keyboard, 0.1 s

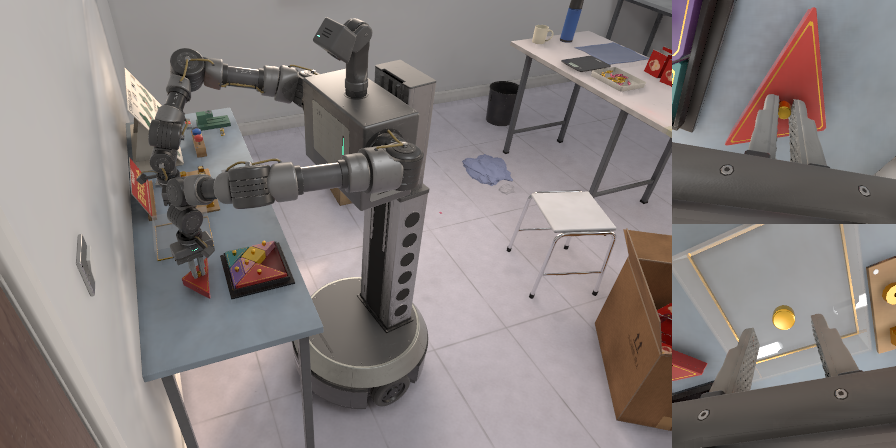R -504 992 1270, 0 100 0, -20 0 98, 50. L -404 1048 1061, 0 100 0, -83 0 -56, 12. Base. Camera 1096, 0 63 78, 100 0 0

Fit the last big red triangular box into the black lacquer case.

L> d8 r18 w4 x12
